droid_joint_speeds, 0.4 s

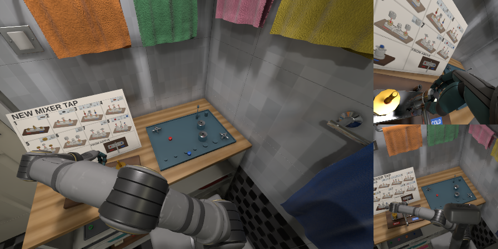R joints -69 34 -26 80 -24 73 102, 435 297 106, 0 1 -100, 68 -73 0, 26, tips 12 19 104, 20 58 105, 4 58 106. Torso joints 466. Base. Camera 13 123 623, 65 -32 -69, -45 -90 0

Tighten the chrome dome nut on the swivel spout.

[0.18, -0.68, 0.19, 0.91, -0.34, -1.31, -1.29, 0.59, 0.000, -0.011, 0.000, 0.001, 0.012, 0.002, 0.000, 0.012, 0.001, 0.000, 0.000, 0.000, 0.000]
